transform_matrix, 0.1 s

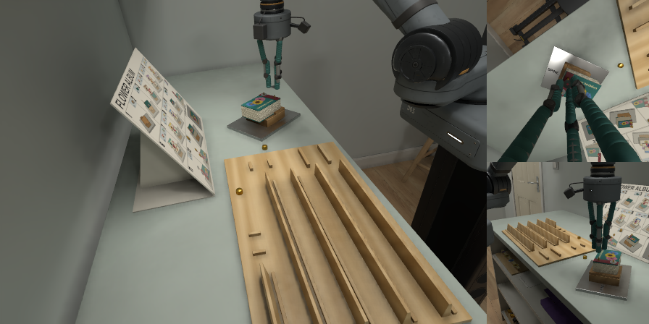R 391 -341 127, 0 0 -100, -22 98 0, 19. Camera 606 514 461, -9 -81 -58, -98 17 -9
matrix: -0.975 -0.220 0.004 0.391 -0.220 0.975 -0.003 -0.341 -0.003 -0.004 -1.000 0.127; gripper: 0.019

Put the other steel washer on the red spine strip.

matrix: -0.975 -0.221 0.004 0.391 -0.221 0.975 -0.004 -0.341 -0.003 -0.004 -1.000 0.124; gripper: 0.000
